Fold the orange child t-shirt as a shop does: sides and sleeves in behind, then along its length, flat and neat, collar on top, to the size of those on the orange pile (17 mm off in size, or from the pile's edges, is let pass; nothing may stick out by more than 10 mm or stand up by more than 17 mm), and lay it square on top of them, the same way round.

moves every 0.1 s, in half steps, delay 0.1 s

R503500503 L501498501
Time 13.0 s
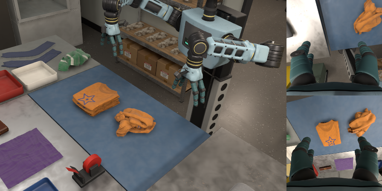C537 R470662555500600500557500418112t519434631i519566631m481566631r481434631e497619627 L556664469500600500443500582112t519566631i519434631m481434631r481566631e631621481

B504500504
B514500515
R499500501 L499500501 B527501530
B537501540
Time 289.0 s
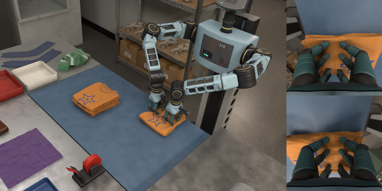C537 R535742535513599504571488570023t519480631i519520631m481520632r481480631e522662606 L555742516503599513429512430025t518521631i519480631m481480632r481520631e625660502

R507500507t500494500i500505500m500506500r500494500 L507502507t500507499i500495500m500495499r500508499
R507500507497500502500t500495500r500496500 L507500507496500505500t500506500m500496500r500507500
R509500506497500502500t500493499i500506499m500505499r500495500 L507500507t500508500i500495500m500495500r500508500
R506500506t500494499r500496500 L508500505i500496500r500507500
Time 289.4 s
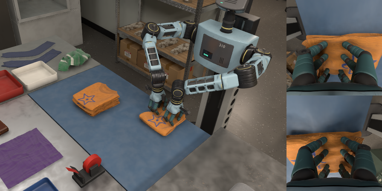C537 R536742536512599502571490570033t519475631i519524631m481525632r481475631e521661607 L555742517502599512429510430035t519527630i519476631m481475631r481527630e625660502

R507500507498500504500t500492500i500506500m500505500r500495500e501488502 L509500506497500502500t500507500i500495500m500495500r500508500
R507500507496500505500r500496500 L509500506495500503500t500505501i500496500r500507500e503488501
R509500506t500492500i500505500m500506500r500494500 L507500507496500505500t500506501i500494500m500494500r500508500
R507498507i500504500m500506500 L507500507m500496500
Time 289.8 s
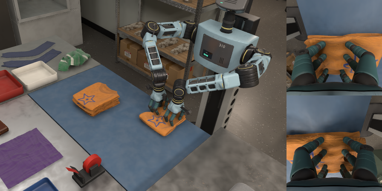C537 R537743537510600500571493570046t519467631i519530631m481529631r481471631e521660608 L556743518500600510429507430047t519534630i519471631m481471631r481534630e626658501

R507500507498500501500t500493500i500505500m500507500r500494500 L506498506t499506500i500494500m500494500r500507500
R506500506i500504500m500504500 L508500505m500496500
R506500506t500494500i500506500m500506500r500495500 L509500506498500501500t499506500i500494500m500495500r500506500
R509498506498500501500m500504500r500496500 L507500507t500504500i500494500m500496500
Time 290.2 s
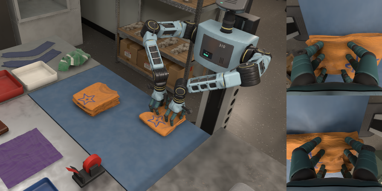C537 R538743538509600499571495570057t519460631i519534631m481535631r481466631e521659609 L557742519499600509429505430058t518540631i519466631m481466631r481540630e627657501

R507498507t499494500i500506500m500505500r500494500 L507500507t500505500i500491500m500495501r500505501
R507500507m500504500r500496500 L506498506i500493500m500496500r500503501
R506500506t499495500i500506500m500505500r500495500 L506498506t500505500i500494500m500494500r500501501
R506500506t500496500i500506500m500504500r500496500 L506498506i500494500
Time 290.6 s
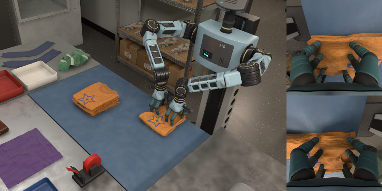C537 R539743539508600498571495570068t518455631i519539631m481539631r481461631e520658609 L558743520498600508429504430068t518544631i519460631m481461631r481545631e628656501

R506498506t500495500i500506500m500506500r500494500 L507500507t501506499i500491499m500494500r500502500
R507498507499500503500t501496500m500504500 L509500506498500501500i500491499m500496500
R507500507t501495499i500505500m500506500r500494500 L509500506t501506499i500489499m500495500r500506500
R509500506t501496500m500504500 L509500506i500490500
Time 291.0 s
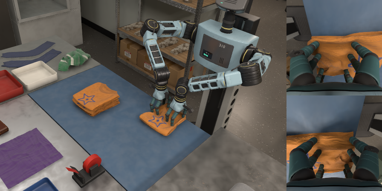C537 R540742540508600498571496570078t518450631i519545631m481544631r481456631e520658610 L559743521498600508429504430079t519550630i519455631m481455631r481546631e628656501

R507500507t500498500i500505500m500505500r500495500 L507500507t500505500i500489499m500495500r500508499
R506500506t500501501m500504500r500496500 L507500507t500500501i500491499m500496500r500507499
R507500507t500500501i500505500m500505500r500495500 L507498507t499500501i500490499m500494500r500509499
R507498507t500499500i500504500m500504500r500496500 L507498507i500495500m500496500r500505500
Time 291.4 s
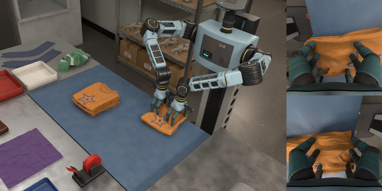C537 R541743541507600498571496570086t519447631i519549631m481549631r481451631e520657610 L560743521498600507429504430093t519555630i519446631m481451631r481552631e629655501

R506498506t500499500 Li500502500r500501500
L505500504i500505501r500497500
Lt500498500i500503501m500501500r500497501
Lt500494501i500508502m500509501r500491502
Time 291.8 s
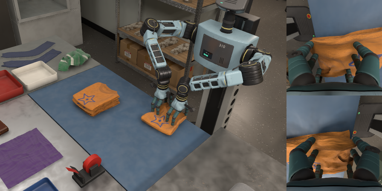C537 R542743542507600498571496570090t519447631i519553631m481553631r481447631e520657611 L561742522498600507429504430095t518554631i519443631m481447631r481556631e629655500

Lt500490501i500514502m500515501r500486502
Li500511502m500512501r500488502
Lt500495500i500506500m500505500r500494500
Lt500497499m500501499r500497499
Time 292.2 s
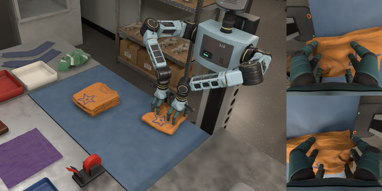C537 R542743541507600498571496570090t519446631i519553631m481553631r481447631e520657611 L561743522498600507429504430076t518546632i519454633m481458632r481546633e629655500

Li500501499m500500499
hold
Lt500498500i500502499m500502499r500498499
Lt500498500
hold
Lt500497500r500498500
Li500501500
hold
Lm500501500
Lt500499500
hold
Lr500499500
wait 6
R501490502 L501490502
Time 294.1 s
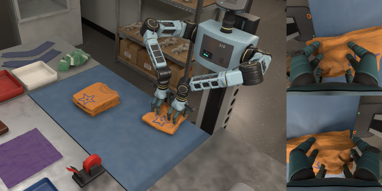C537 R542743541507600498571496570090t519446631i519553631m481553631r481447631e520657611 L561743522498600507429504430066t518540631i519457631m481462631r481541631e629655500

R501480502 L501480502
R503468501 L501468502
R504464502498500501500i500501500m500501500r500499500 L504464502498500501500
R510472508493498507500 L507472507493498507500t500503500i500498500m500496500r500503500
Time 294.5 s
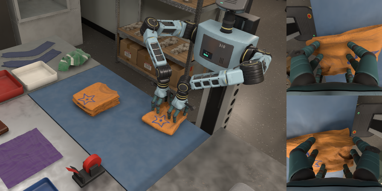C537 R542739541507600498571497570090t519447631i519553631m481553631r481447631e520656611 L561739522498600507429504430066t518539631i519457631m481462631r481541631e630654500

R514484515488496515500t500499500r500499500 L515484516486496511500t500504500m500495500
R523494526482494521500 L526494531479494516500t500514500i500489500m500485500r500512500
R532500536482494523500i500501500m500501500r500499500 L538500545475492516500t500506500i500496500m500493500r500505500
R539504544480494524500 L545504552473492517500t500510500i500491500m500489500r500510500
